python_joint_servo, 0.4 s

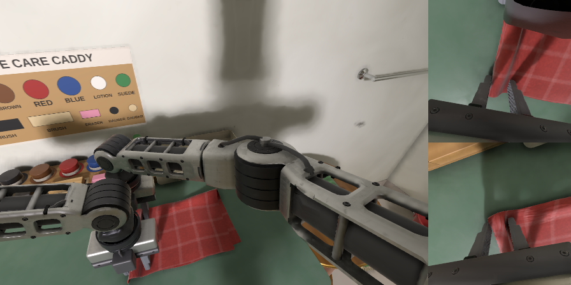R joints 74 -16 -92 46 78 -80 -122, 465 125 794, 0 2 -100, 9 -100 -2, 32. L joints 78 37 -103 117 71 -78 89, 342 112 795, 0 2 -100, 9 -100 -2, 31. Torso joints 377. Base. Head -10 37. Camera 124 -16 1265, 79 -14 -60, -17 -98 0
right.servo_j([1.291, -0.272, -1.612, 0.805, 1.365, -1.393, -2.131])
right.gripper.move(0.032)
left.servo_j([1.355, 0.640, -1.792, 2.048, 1.246, -1.366, 1.553])
left.gripper.move(0.031)
torso.move(0.377)
base.move(0.000, 0.000, 0.000)
head.move(-0.173, 0.647)

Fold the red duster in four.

right.servo_j([1.280, -0.289, -1.613, 0.781, 1.361, -1.376, -2.136])
right.gripper.move(0.026)
left.servo_j([1.352, 0.645, -1.804, 2.044, 1.240, -1.375, 1.546])
left.gripper.move(0.025)
